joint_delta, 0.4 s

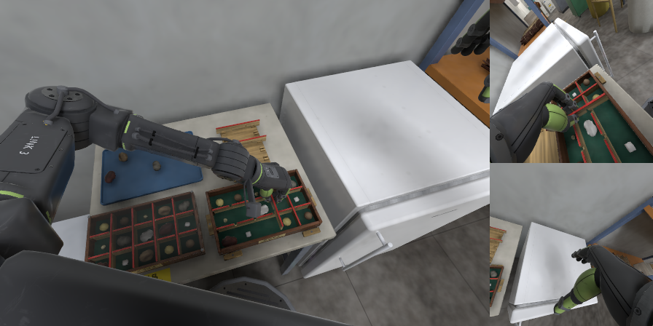R joints 95 58 -59 112 -104 98 -131, 471 -260 443, 0 0 -100, 100 0 0, 96, tips 15 -12 123, 21 106 124, 4 106 125, -13 107 122, -28 104 102. L joints 73 32 -108 111 43 -39 37, 379 -4 74, 0 0 -100, -46 89 0, 0, tips 15 -38 125, 24 -53 126, 6 -53 125, -10 -42 59, -22 -40 53. Torso joints 462. Base. Head 12 56. Camera 93 13 659, 54 11 -83, 20 -98 0

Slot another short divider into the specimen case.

L483511502491489529495499t500495498i499503499m500503499r500501501l501500501 B500500500
